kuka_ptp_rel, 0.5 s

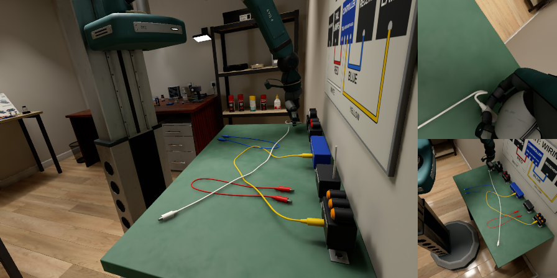R joints -38 83 71 15 -72, 505 317 32, 32 -47 -82, -19 82 -55, 0, tips 17 38 105, 19 57 107, 7 45 62. Torso joints 936. Base. Camera 716 -506 298, -58 75 -33, 81 57 -12

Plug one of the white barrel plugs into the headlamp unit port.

PTP_REL {A1 0.15, A2 1.78, A3 -3.73, A4 2.89, A5 -0.98}
GRIP(0.5)
SET_thumb({thumb_x -1.1, thumb_y -7.8, thumb_z 6.7})
SET_index({index_x -1.8, index_y 7.9, index_z 5.9})
SET_middle({middle_x 0.0, middle_y 1.2, middle_z -1.5})
